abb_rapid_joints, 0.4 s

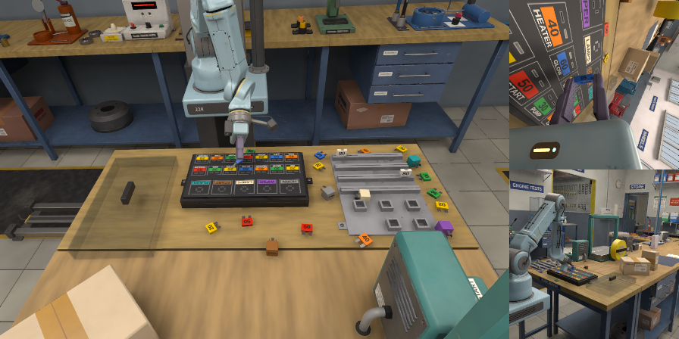R joints -11 41 11 133 43 -58 82, 560 125 951, 80 -1 -60, 59 19 79, 26. Torso joints 584. Base. Camera 1229 185 1485, -75 -3 -66, 1 100 -5
MoveAbsJ [-11.0,40.6,11.2,133.0,43.2,-58.4,82.2], vmax, fine, tool0;
g_MoveTo 26.3;
Set_torso [584.5];
Set_base [0.0,0.0,0.0];

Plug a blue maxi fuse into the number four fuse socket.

MoveAbsJ [-21.2,41.2,-0.5,133.1,39.9,-58.2,50.1], vmax, fine, tool0;
g_MoveTo 16.5;
Set_base [0.0,0.1,0.0];
